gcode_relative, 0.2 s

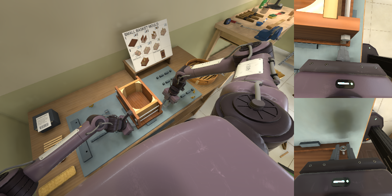R 377 -386 76, 0 39 -92, -100 -1 -1, 22. L 376 -117 71, 0 -49 -87, -100 -1 1, 0. Base. Head -35 56. Camera 114 -46 777, 46 -32 -83, -57 -82 0

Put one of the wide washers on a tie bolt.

T1 G91 G1 X0.2 Y0.4 Z0.1 A0.0 B0.0 C0.0 S0.0
T2 G91 G1 X-0.8 Y-6.7 Z0.3 A0.0 B0.0 C0.0 S0.5
